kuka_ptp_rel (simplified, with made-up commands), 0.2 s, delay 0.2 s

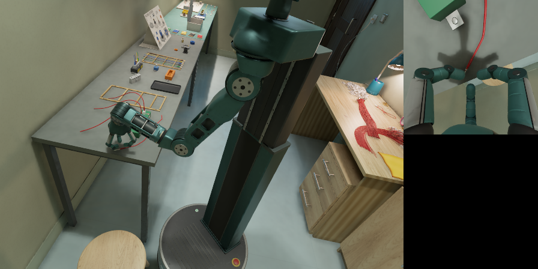R joints 50 20 90 -30 -83 -132, 326 -383 833, 0 0 -100, 21 98 0, 26, tips 0 -21 137, 18 11 137, -18 11 136. Torso joints 683. Base. Camera 619 427 1620, -54 -56 -62, -79 58 16

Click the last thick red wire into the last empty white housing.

PTP_REL {A1 0.55, A2 -0.90, A3 -1.07, A4 0.36, A5 2.64, A6 0.19}
GRIP(26.5)
